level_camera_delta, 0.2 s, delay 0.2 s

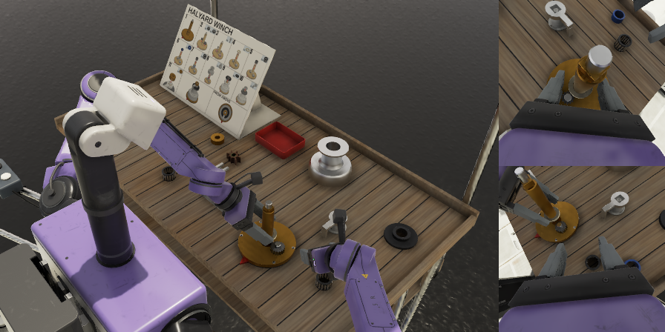R 168 966 794, -20 69 69, 96 0 27, 61. L 55 1007 902, 70 71 -8, -12 0 -99, 63. Base. Camera 1070, 1 66 75, 100 -1 0

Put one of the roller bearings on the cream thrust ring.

R523531476496507499502 L446474538500500500500 B500500500
